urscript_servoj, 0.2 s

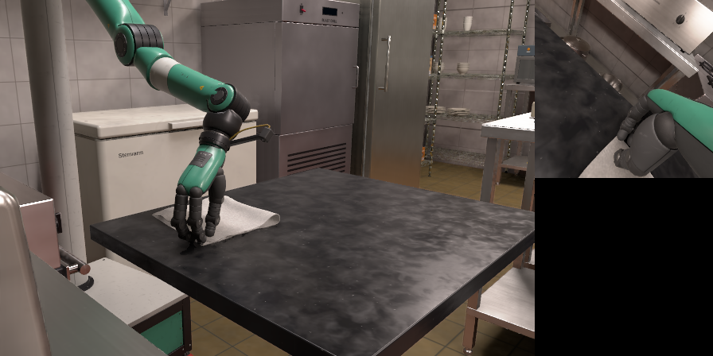R joints 9 44 32 -36 -71 85, 764 -224 781, -2 3 -100, 9 -100 -3, 17, tips 21 39 154, 30 75 154, 6 77 155. Camera 1386 -866 1116, -57 78 -25, 81 59 0
servoj([0.1649, 0.7750, 0.5556, -0.6322, -1.2458, 1.4917])
rq_move(219)
set_thumb([0.021, 0.039, 0.154])
set_index([0.030, 0.075, 0.154])
set_middle([0.006, 0.077, 0.155])

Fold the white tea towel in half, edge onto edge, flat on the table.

servoj([0.1683, 0.7844, 0.5289, -0.6309, -1.2334, 1.4954])
rq_move(238)
set_thumb([0.022, 0.048, 0.151])
set_index([0.030, 0.073, 0.153])
set_middle([0.006, 0.073, 0.153])
